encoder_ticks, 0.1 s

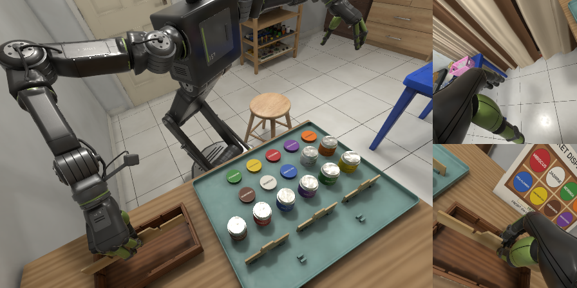R joints 50 117 -79 105 -97 25 -154, 297 -626 97, 2 -1 -100, 90 -44 3, 0, tips 15 39 124, 24 54 126, 7 55 125, -10 41 59, -21 40 53. L joints 69 70 -52 127 66 -86 51, 436 280 209, 0 0 -100, -100 0 0, 96, tips 15 12 123, 21 -106 124, 4 -106 125, -13 -107 122, -28 -104 102. Torso joints 382. Base. Camera 607 -566 570, -52 45 -73, 77 62 -17
2621,3382,1149,3240,946,2333,300,0,15,39,124,24,54,126,7,55,125,-10,41,59,-21,40,53,2835,2847,1457,3494,2797,1066,2634,96,15,12,123,21,-106,124,4,-106,125,-13,-107,122,-28,-104,102,382,0,0,2048

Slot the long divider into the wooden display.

2610,3363,1148,3239,870,2345,380,0,16,46,122,23,50,125,6,51,124,-10,41,59,-21,40,53,2835,2847,1458,3495,2798,1066,2634,96,15,12,123,21,-106,124,4,-106,125,-13,-107,122,-28,-104,102,382,0,0,2048
